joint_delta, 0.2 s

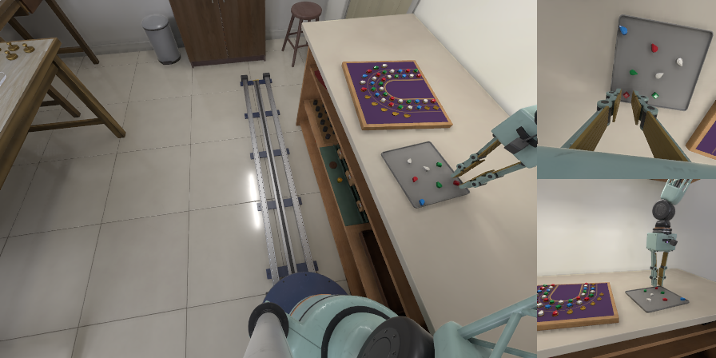R joints 13 29 125 0 25 31, 614 -134 47, 0 0 -100, 70 72 0, 27. Torso joints 34. Base. Camera 36 242 625, 41 23 -88, 50 -87 0

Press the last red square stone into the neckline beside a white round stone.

R500508503499489502499 B500500500
